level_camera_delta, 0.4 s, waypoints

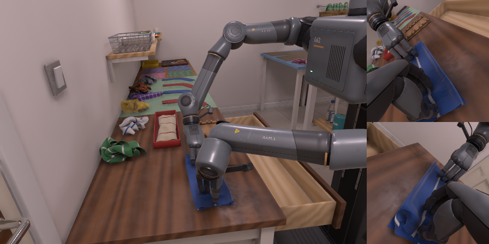R 25 507 778, 0 100 1, 13 1 -99, 33, tips 16 21 124, 26 71 125, 6 70 125, -15 70 121. L 51 507 582, 0 100 -1, 11 -1 -99, 33, tips 16 -21 124, 26 -70 125, 6 -70 125, -15 -70 121. Base. Camera 1325, -3 41 91, 100 8 0

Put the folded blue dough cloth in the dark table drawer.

R501505494500500500483t501509500i499490500m500491500r500493500 L499504505500500499484t501492500i499509500m500509500r501510500 B500500500
